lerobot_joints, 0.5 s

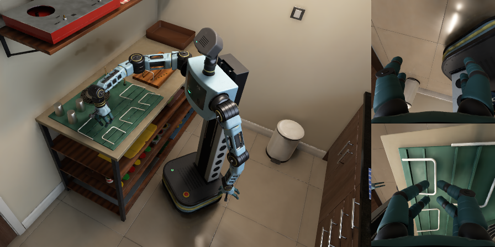R joints 87 24 -94 54 -80 84 -94, 590 -167 933, -8 13 -99, 55 -82 -15, 13, tips 19 -14 131, 19 15 131, -19 15 131, -19 -14 131. L joints -13 33 -75 43 -123 17 -21, -63 329 446, -31 -5 -95, 70 -68 -19, 112, tips 19 66 131, 19 -66 131, -19 -66 131, -19 66 131. Torso joints 712. Base. Camera 800 986 2128, -38 -58 -72, -88 46 10
{"right_j1.pos": 86.8, "right_j2.pos": 24.4, "right_j3.pos": -94.1, "right_j4.pos": 54.4, "right_j5.pos": -80.2, "right_j6.pos": 84.3, "right_j7.pos": -94.5, "right_grip.pos": 12, "right_thumb_x.pos": 18.6, "right_thumb_y.pos": -14.4, "right_thumb_z.pos": 130.8, "right_index_x.pos": 18.6, "right_index_y.pos": 15.0, "right_index_z.pos": 131.2, "right_middle_x.pos": -18.6, "right_middle_y.pos": 14.9, "right_middle_z.pos": 131.3, "right_ring_x.pos": -18.6, "right_ring_y.pos": -14.3, "right_ring_z.pos": 131.2, "left_j1.pos": -12.7, "left_j2.pos": 32.9, "left_j3.pos": -74.8, "left_j4.pos": 43.2, "left_j5.pos": -123.0, "left_j6.pos": 16.9, "left_j7.pos": -21.3, "left_grip.pos": 100, "left_thumb_x.pos": 18.6, "left_thumb_y.pos": 66.1, "left_thumb_z.pos": 131.0, "left_index_x.pos": 18.6, "left_index_y.pos": -66.1, "left_index_z.pos": 131.0, "left_middle_x.pos": -18.6, "left_middle_y.pos": -66.1, "left_middle_z.pos": 131.0, "left_ring_x.pos": -18.6, "left_ring_y.pos": 66.1, "left_ring_z.pos": 131.0, "t1.pos": 711.5, "forward.pos": 0.0, "left.pos": 0.0, "turn_left.pos": 0.0}

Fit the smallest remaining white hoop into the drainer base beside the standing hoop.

{"right_j1.pos": 85.6, "right_j2.pos": 22.8, "right_j3.pos": -94.9, "right_j4.pos": 52.9, "right_j5.pos": -81.4, "right_j6.pos": 82.9, "right_j7.pos": -94.8, "right_grip.pos": 12, "right_thumb_x.pos": 18.6, "right_thumb_y.pos": -14.4, "right_thumb_z.pos": 130.7, "right_index_x.pos": 18.6, "right_index_y.pos": 15.2, "right_index_z.pos": 130.9, "right_middle_x.pos": -18.6, "right_middle_y.pos": 14.4, "right_middle_z.pos": 131.6, "right_ring_x.pos": -18.6, "right_ring_y.pos": -14.5, "right_ring_z.pos": 131.5, "left_j1.pos": -12.7, "left_j2.pos": 32.9, "left_j3.pos": -74.8, "left_j4.pos": 43.2, "left_j5.pos": -123.0, "left_j6.pos": 16.9, "left_j7.pos": -21.4, "left_grip.pos": 100, "left_thumb_x.pos": 18.6, "left_thumb_y.pos": 66.1, "left_thumb_z.pos": 131.0, "left_index_x.pos": 18.6, "left_index_y.pos": -66.2, "left_index_z.pos": 131.0, "left_middle_x.pos": -18.6, "left_middle_y.pos": -66.2, "left_middle_z.pos": 131.0, "left_ring_x.pos": -18.6, "left_ring_y.pos": 66.2, "left_ring_z.pos": 131.0, "t1.pos": 711.5, "forward.pos": 0.2, "left.pos": 0.0, "turn_left.pos": 0.0}
